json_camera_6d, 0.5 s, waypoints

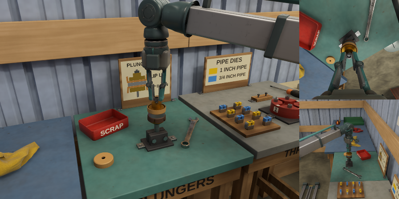R 20 -14 667, 2 92 38, 97 8 -25, 16. Camera 401, -2 -92 -38
{"arm": {"position": [0.020, -0.014, 0.667], "rotation": [0.257, -0.374, 0.891, 0.966, 0.080, -0.246], "gripper": 0.016}}

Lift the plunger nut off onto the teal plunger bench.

{"arm": {"position": [0.000, -0.008, 0.627], "rotation": [0.068, -0.382, 0.922, 0.997, 0.007, -0.071], "gripper": 0.000}}
